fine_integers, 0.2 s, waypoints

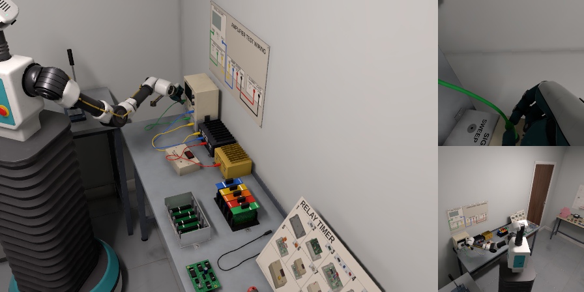R 671 -420 106, 43 -53 -73, 77 64 0, 1, tips 18 35 106, 18 58 108, 7 45 63, -10 43 56, -22 42 51. Base. Camera -1124 -1164 1207, 78 23 -58, 31 -95 3
67096,-42020,10619,10374,21983,-4094,140,1845,3473,10625,1839,5768,10758,682,4459,6325,-997,4281,5642,-2201,4163,5084,0,0,0

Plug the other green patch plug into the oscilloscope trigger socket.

67112,-41967,10401,10381,21990,-4093,274,1845,3273,10625,1839,5968,10758,680,4460,6316,-1006,4297,5629,-2146,4185,5160,7,-17,-3
